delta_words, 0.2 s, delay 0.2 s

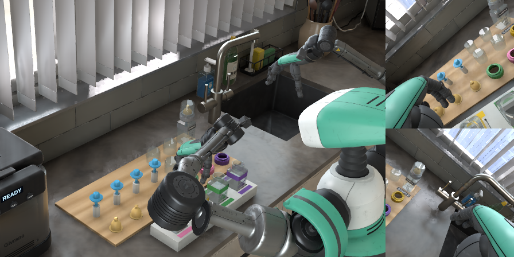R 348 876 1755, 0 100 0, -76 0 65, 96, tips 15 -12 123, 21 106 124, 4 106 125, -13 107 122, -28 104 102. L 70 980 1402, -1 100 -1, 76 0 -65, 47, tips 15 -15 124, 24 -78 126, 6 -77 126, -10 -40 66, -22 -39 59. Base. Camera 1131, 4 51 86, 100 -7 0

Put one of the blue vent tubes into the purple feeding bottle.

R left 1 down 1 away 1 tipaway 0 L left 87 down 15 away 53 tipaway 0 close 16t500492500i500508500m500507499r500499500l501500500 B500500500
